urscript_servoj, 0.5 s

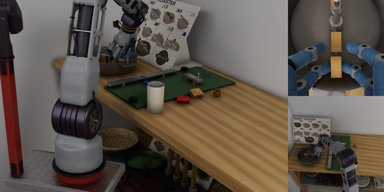R joints 6 12 108 27 51 12, 849 33 59, 24 33 -91, 84 -55 2, 34, tips 18 -25 146, 18 25 146, -18 14 144, -18 -14 144. Torso joints 173. Camera -901 -531 656, 89 23 -38, 26 -97 2
servoj([0.1047, 0.2096, 1.8804, 0.4724, 0.8897, 0.2010])
rq_move(187)
set_thumb([0.018, -0.025, 0.146])
set_index([0.018, 0.025, 0.146])
set_middle([-0.018, 0.014, 0.144])
set_ring([-0.018, -0.014, 0.144])
set_torso([0.173])

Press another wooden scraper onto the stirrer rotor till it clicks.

servoj([0.0920, 0.2175, 1.8707, 0.4355, 0.8923, 0.2454])
rq_move(186)
set_index([0.018, 0.026, 0.147])
set_middle([-0.018, -0.002, 0.136])
set_ring([-0.018, 0.002, 0.136])
